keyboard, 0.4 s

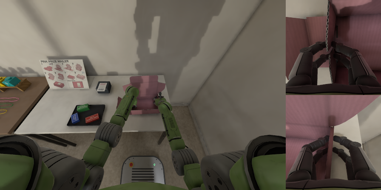R 146 730 527, -3 63 78, 99 -11 12, 6, tips 19 -16 147, 18 6 146, -18 3 147, -18 -20 144. L -108 754 465, -13 98 17, 99 14 -1, 0, tips 18 0 144, 18 -15 143, -18 -8 141, -18 7 141. Base. Head 0 52. Camera 782, 0 79 62, 100 0 0

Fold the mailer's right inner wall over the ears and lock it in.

R> f1 w1 x5 thumb -1 3 -3 ring 0 -4 -1 L> f1 w1
